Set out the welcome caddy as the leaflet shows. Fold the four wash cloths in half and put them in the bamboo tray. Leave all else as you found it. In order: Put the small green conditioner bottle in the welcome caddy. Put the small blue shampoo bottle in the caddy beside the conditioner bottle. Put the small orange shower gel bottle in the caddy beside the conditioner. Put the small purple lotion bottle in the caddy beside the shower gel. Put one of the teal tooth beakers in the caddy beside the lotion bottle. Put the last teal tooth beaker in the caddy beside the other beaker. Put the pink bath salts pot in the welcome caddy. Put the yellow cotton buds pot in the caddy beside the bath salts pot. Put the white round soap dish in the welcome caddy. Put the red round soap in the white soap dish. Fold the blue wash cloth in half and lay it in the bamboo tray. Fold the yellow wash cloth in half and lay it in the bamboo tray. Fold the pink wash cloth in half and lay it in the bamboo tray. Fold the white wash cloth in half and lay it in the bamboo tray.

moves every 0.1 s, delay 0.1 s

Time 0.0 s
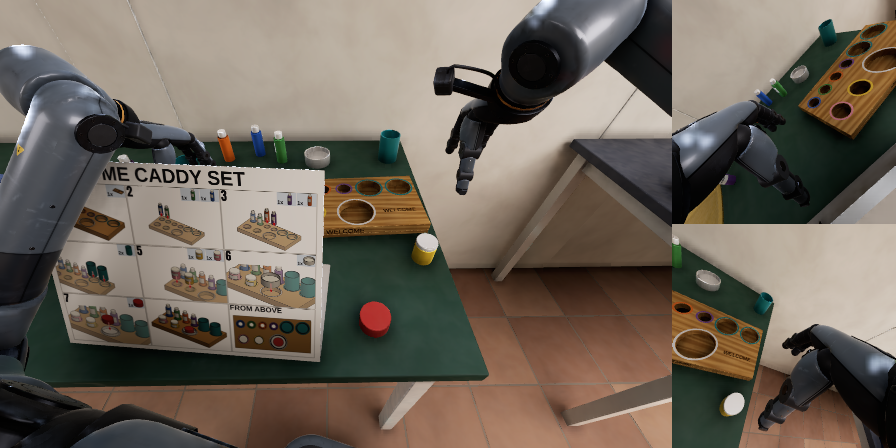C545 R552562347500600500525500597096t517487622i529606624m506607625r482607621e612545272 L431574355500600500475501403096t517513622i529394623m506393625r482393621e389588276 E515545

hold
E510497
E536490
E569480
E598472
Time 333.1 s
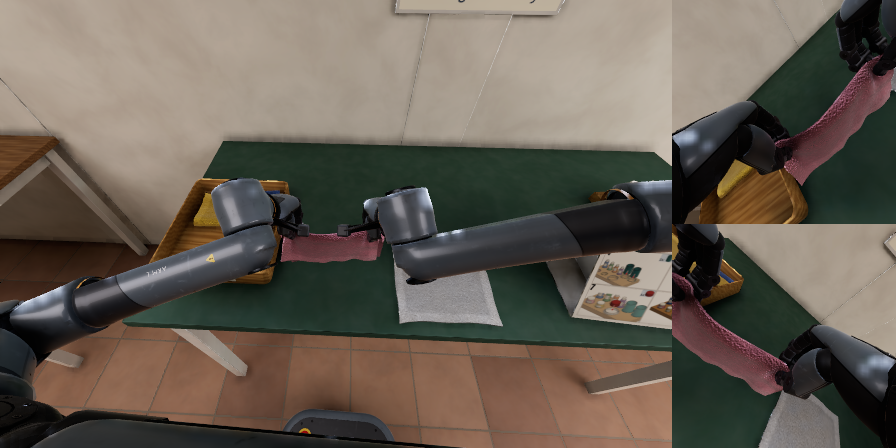C550 R519617343500600501496499600003t519543621i525562625m506562625r487555621e604542292 L474615345500600502482502402000t518456621i525439625m506441624r487446621e392589277 E504550

R483483504500499499500 L482484503
R477489503500499499500 L477490503
R472493503500499500500 L472494503499499500500
R470495503e476499517 L469496503
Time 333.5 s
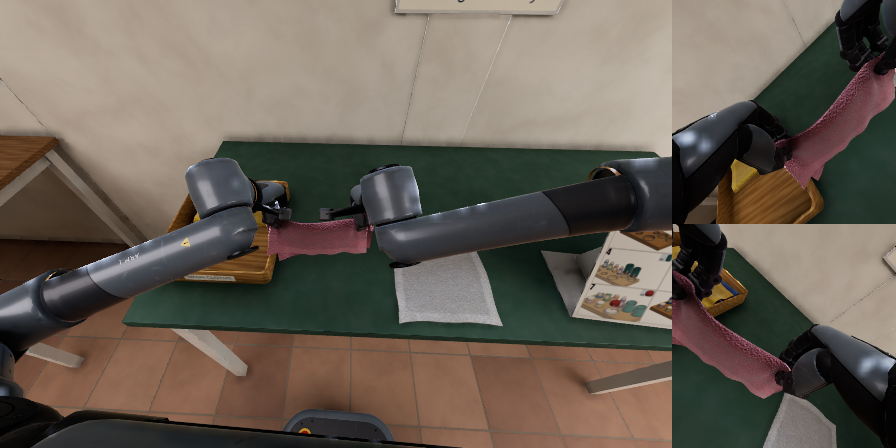C550 R512612344501600501495499600003t519543621i525562625m506562625r487555621e600540295 L466610346500600501484501401000t518456621i525439625m506441624r487446621e388585275 E504550

R469497503500499500500e474498517 L469497502500499500500
R469497502e472500516 L469497502500499500500
R469498501499499500500e474502514 L469497502
R470497502e475500512 L470497502499499500500
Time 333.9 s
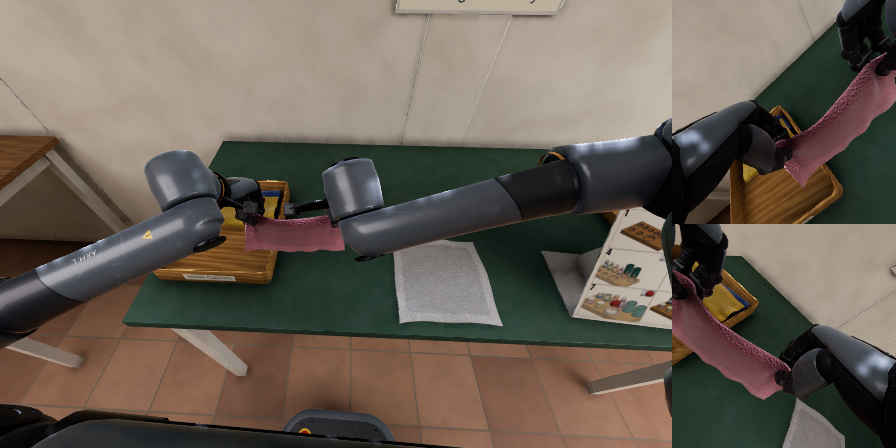C550 R499610345501600501494499600003t519543621i525562625m506562625r487555621e589540302 L453609347500600501485501401000t518456621i525439625m506441624r487446621e381579266 E504550

R470497502500499500500 L470498502
R470498502500499500500 L470498503500499501500
R469499502 L469499502500499501500
R469499501 L469499501e493487480
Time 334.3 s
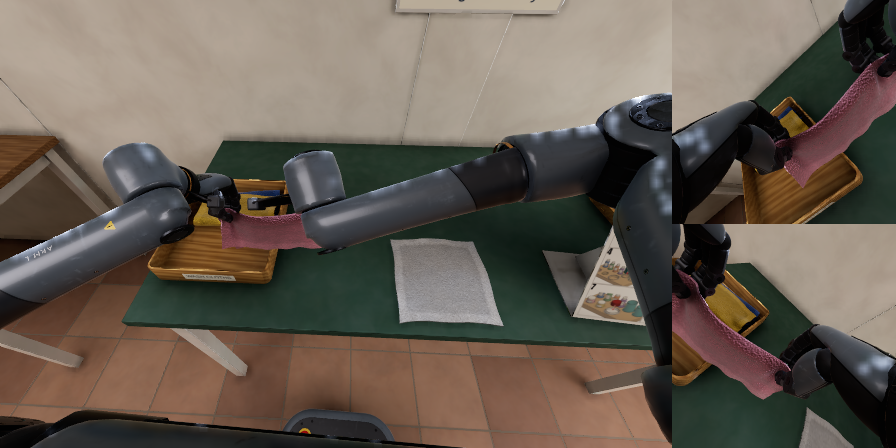C550 R485609346501600500492500600003t519543621i525562625m506562625r487555621e577540307 L440608348500600500486500401000t518456621i525439625m506441624r487446621e377573257 E504550

R469500501 L469500501t503476488m500509496
R468501500 L468501501
R469501500 L469501501
R470500501e472500502 L470500501r500501500
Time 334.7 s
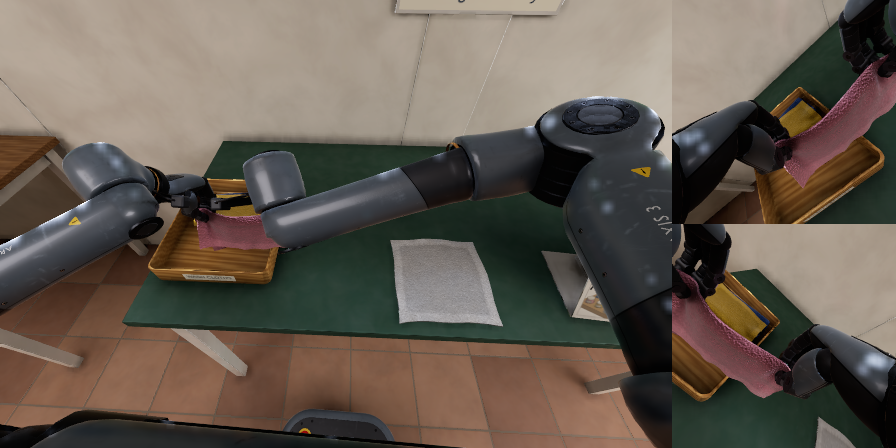C550 R470610346501600500492500600003t519543621i525562625m506562625r487555621e561543311 L425608349500600500486500401000t518456621i525439625m506441624r487446621e374570247 E504550

R470500501 L470501501e499499486
R469501501 L469501501
R469501501 L469500501
R471502500 L470502501
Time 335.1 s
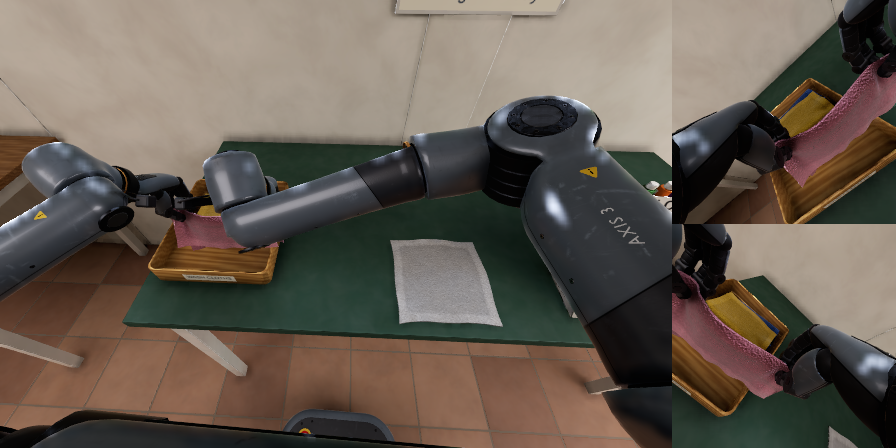C550 R457611347501600500492500600003t519543621i525562625m506562625r487555621e548543311 L412609349500600500486500401000t518456621i525439625m506441624r487446621e374570242 E504550

R474501500 L474502501
R479504500 L479504500
R484507500 L484507500
R488510500 L488510500
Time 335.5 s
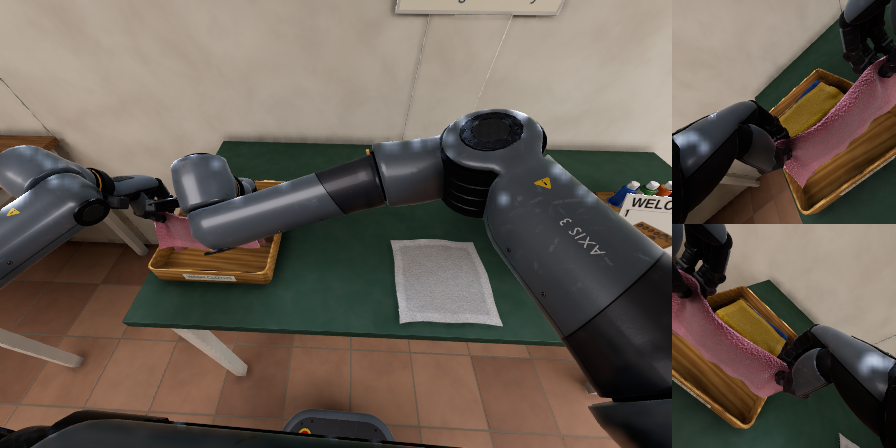C550 R447612347501600500492500600003t519543621i525562625m506562625r487555621e538546309 L402611350500600500486500401000t518456621i525439625m506441624r487446621e375571239 E504550

R492512499 L492512499
R496512499 L496512499
R498512499 L498512499
R500512500500500501500 L499511499
